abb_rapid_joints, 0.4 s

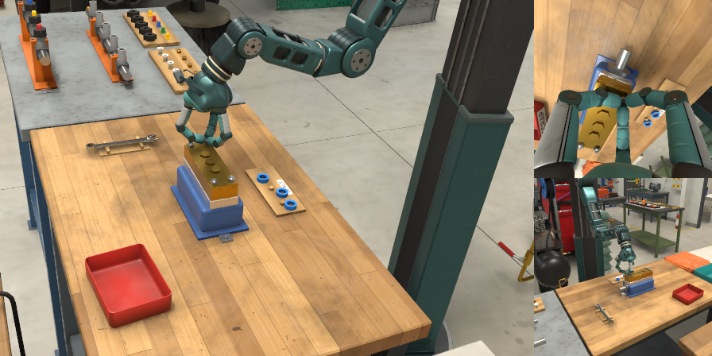R joints -22 21 90 -7 -72 -170, 528 167 120, 0 -1 -100, -98 -20 0, 8, tips 0 -12 136, 11 6 136, -10 6 136. Torso joints 843. Base. Camera 582 1321 807, -14 -82 -55, -99 10 9
MoveAbsJ [-22.1,20.7,90.2,-7.4,-71.9,-169.6], vmax, fine, tool0;
g_MoveTo 7.8;
Set_thumb [0.0,-11.7,135.9];
Set_index [11.1,6.4,136.2];
Set_middle [-10.4,6.0,136.0];
Set_torso [843.1];
Set_base [0.0,0.0,0.0];

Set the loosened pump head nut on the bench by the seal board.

MoveAbsJ [-21.9,20.8,91.9,-6.7,-73.2,-170.6], vmax, fine, tool0;
g_MoveTo 0.0;
Set_thumb [0.0,-7.7,133.9];
Set_index [4.1,2.4,131.2];
Set_middle [-4.4,3.0,131.0];
Set_base [-0.1,0.0,0.0];
